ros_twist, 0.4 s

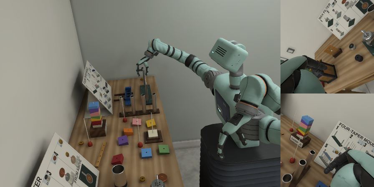R 469 -442 1131, 0 27 -96, 100 -1 0, 21, tips 12 16 105, 13 62 106, 5 37 62. L 248 419 1222, -9 20 -98, -93 -37 1, 81, tips 13 10 103, 18 -89 104, 3 -90 105. Base. Camera 530 971 1748, -2 -88 -47, -99 7 -9

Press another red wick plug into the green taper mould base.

right_twist: {linear: {x: 0.049, y: 0.261, z: 0.000}, angular: {x: 0.00, y: 0.01, z: 0.97}}
right_gripper: {position: 0.021}
right_thumb: {thumb_x: 0.000, thumb_y: 0.000, thumb_z: 0.000}
right_index: {index_x: 0.000, index_y: 0.000, index_z: 0.000}
right_middle: {middle_x: 0.000, middle_y: 0.000, middle_z: 0.000}
left_twist: {linear: {x: -0.001, y: 0.000, z: 0.000}, angular: {x: 0.00, y: 0.00, z: 0.00}}
left_gripper: {position: 0.081}
left_thumb: {thumb_x: 0.000, thumb_y: 0.000, thumb_z: 0.000}
left_index: {index_x: 0.000, index_y: 0.000, index_z: 0.000}
left_middle: {middle_x: 0.000, middle_y: 0.000, middle_z: 0.000}
cmd_vel: {linear: {x: 0.000, y: 0.000}, angular: {z: 0.000}}
